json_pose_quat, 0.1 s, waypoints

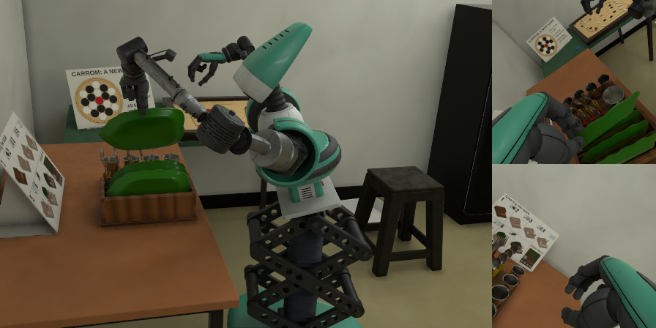R 367 -329 355, 46 7 -89, 87 16 46, 18, tips 15 30 125, 24 63 125, 6 63 125, -10 41 66, -22 39 60. L 508 119 364, -9 -3 -100, -21 98 -1, 0, tips 16 -40 123, 23 -54 125, 6 -53 125, -10 -43 56, -22 -42 51. Base. Camera 296 1703 816, -6 -93 -36, -100 5 4
{"right": {"position": [0.367, -0.329, 0.355], "rotation": [0.157, 0.625, 0.744, 0.178], "gripper": 0.018, "thumb": [0.015, 0.030, 0.125], "index": [0.024, 0.063, 0.125], "middle": [0.006, 0.063, 0.125], "ring": [-0.010, 0.041, 0.066], "little": [-0.022, 0.039, 0.060]}, "left": {"position": [0.508, 0.119, 0.364], "rotation": [0.045, 0.106, -0.993, 0.008], "gripper": 0.000, "thumb": [0.016, -0.040, 0.123], "index": [0.023, -0.054, 0.125], "middle": [0.006, -0.053, 0.125], "ring": [-0.010, -0.043, 0.056], "little": [-0.022, -0.042, 0.051]}, "base": [0.000, 0.000, 0.000]}

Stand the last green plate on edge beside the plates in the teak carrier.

{"right": {"position": [0.367, -0.329, 0.354], "rotation": [0.156, 0.622, 0.746, 0.182], "thumb": [0.015, 0.029, 0.124]}, "left": {"position": [0.516, 0.044, 0.342], "rotation": [0.043, 0.096, -0.984, -0.146], "thumb": [0.017, -0.050, 0.120], "index": [0.022, -0.046, 0.122], "middle": [0.005, -0.046, 0.121], "ring": [-0.010, -0.044, 0.055], "little": [-0.021, -0.041, 0.052]}}
